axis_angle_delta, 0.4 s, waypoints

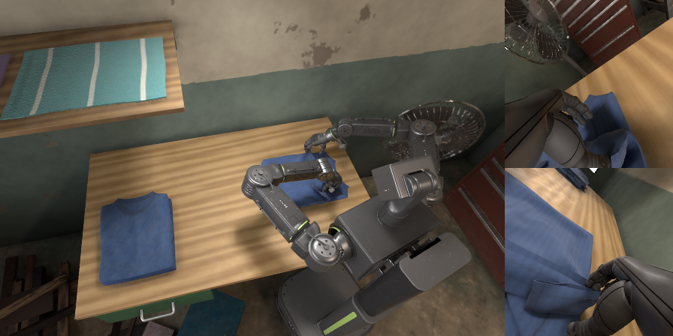R 548 -152 66, 3 5 -100, 52 85 6, 50, tips 12 8 105, 17 71 105, 4 71 105, -11 71 102, -24 73 92. L 344 -96 67, 0 9 -100, 1 100 9, 51, tips 12 -7 104, 18 -71 105, 3 -71 105, -11 -71 102, -23 -73 92. Base. Camera -96 558 1202, 50 -29 -82, -47 -88 2

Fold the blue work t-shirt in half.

right position: -0.1 0.9 1.9; rotation: -0.85 0.53 0.00 8.4; gripper: 5.1; thumb: 0.0 0.0 0.0; index: 0.0 0.0 0.0; middle: 0.0 0.0 0.0; ring: 0.0 0.0 0.0; little: 0.0 0.0 0.0
left position: 0.6 1.3 2.0; rotation: -1.00 0.01 0.00 9.5; gripper: 5.2; thumb: 0.0 0.0 0.0; index: 0.0 0.0 0.0; middle: -0.1 0.0 0.0; ring: 0.0 0.0 0.0; little: 0.0 0.0 0.0
base: 0.0 0.0 0.0
